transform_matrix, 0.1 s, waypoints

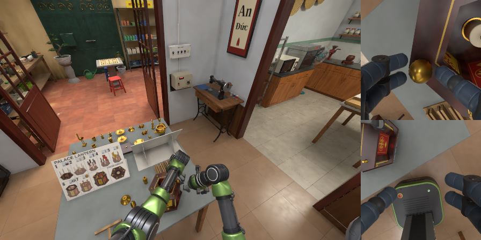R 463 -129 1096, 17 -2 -99, -9 -100 0, 53, tips 0 -36 145, 12 35 146, -12 34 146. L 586 -45 985, -6 -21 -98, 30 93 -22, 30, tips 0 25 146, 12 -23 147, -12 -23 147. Base. Head -6 38. Camera 120 -11 1841, 78 -9 -62, -11 -99 0
right matrix: 0.981 -0.092 0.169 0.463 -0.090 -0.996 -0.019 -0.129 0.170 0.003 -0.986 1.096; gripper: 0.053; thumb: 0.000 -0.036 0.145; index: 0.012 0.035 0.146; middle: -0.012 0.034 0.146
left matrix: -0.952 0.301 -0.062 0.586 0.307 0.928 -0.208 -0.045 -0.005 -0.217 -0.976 0.985; gripper: 0.030; thumb: 0.000 0.025 0.146; index: 0.012 -0.023 0.147; middle: -0.012 -0.023 0.147
base: 0.000 0.000 0.000
head: -0.110 0.660

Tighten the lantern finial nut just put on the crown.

right matrix: 0.981 -0.092 0.169 0.463 -0.090 -0.996 -0.020 -0.128 0.170 0.004 -0.985 1.096; index: 0.012 0.035 0.147; middle: -0.012 0.035 0.146
left matrix: -0.860 -0.499 0.105 0.585 -0.510 0.840 -0.186 -0.045 0.005 -0.214 -0.977 0.985; gripper: 0.031; thumb: 0.000 0.024 0.146; index: 0.012 -0.022 0.147
base: 0.000 0.001 0.000
